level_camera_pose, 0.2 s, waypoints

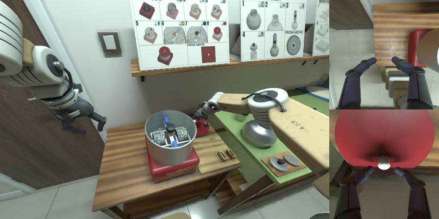R 220 561 587, -12 87 48, -97 0 -24, 50, tips 0 -33 146, 0 33 147. L -254 290 254, -8 97 23, 96 2 27, 35, tips 0 26 146, 0 -26 147. Base. Head -14 38. Camera 615, 0 62 79, 100 0 0
R555640397488587548403500476050t500500500i500500500 L437572314492597523596502527035t500500500i500500500 B500500500 E500500

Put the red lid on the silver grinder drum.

R555645397488587548403500476050i500501500 L436572314493597523596501527036 B500501500 E504501
